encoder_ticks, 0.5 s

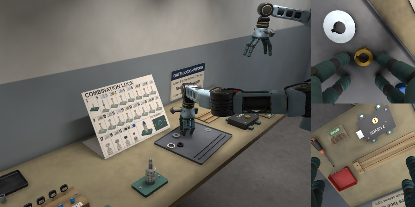R joints 146 33 -125 82 134 -98 -26, 471 -199 379, 0 0 -100, 44 90 0, 112, tips 19 -66 131, 19 66 131, -19 66 131, -19 -66 131. L joints 79 34 -91 67 -96 80 -3, 578 229 21, 0 0 -100, 81 -58 0, 35, tips 19 26 131, 19 -26 131, -19 -26 131, -19 25 131. Torso joints 657. Base. Camera -143 1153 660, 66 -64 -39, -69 -72 2
3712,2419,621,2980,3571,931,1752,112,19,-66,131,19,66,131,-19,66,131,-19,-66,131,2949,2438,1013,2806,959,2955,2018,35,19,26,131,19,-26,131,-19,-26,131,-19,25,131,657,0,0,2048

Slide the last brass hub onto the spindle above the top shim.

3711,2418,621,2978,3571,931,1751,112,19,-66,131,19,66,131,-19,66,131,-19,-66,131,2946,2435,1008,2800,961,2947,2016,26,19,21,131,19,-21,131,-19,-18,131,-19,20,131,657,0,0,2048
